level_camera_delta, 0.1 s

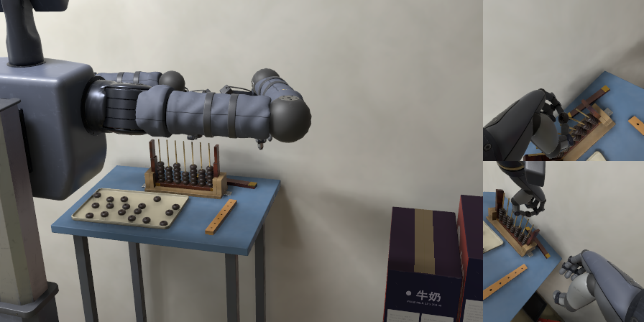R 39 629 1616, 0 100 0, 1 0 100, 33, tips 15 23 124, 21 71 126, 4 71 125, -12 72 122, -27 74 109. L -147 675 1766, -1 100 -1, -41 -1 -91, 9, tips 18 -30 106, 18 -64 107, 6 -44 65, -10 -42 58, -21 -41 53. Camera 1707, -1 39 92, 100 2 0

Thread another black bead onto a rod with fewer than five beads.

R499500500500500500501t500500500i500500500m500500500r500500500l500500500 L506500508501500499491t500495498i500505498m500500499r500499499l500499499
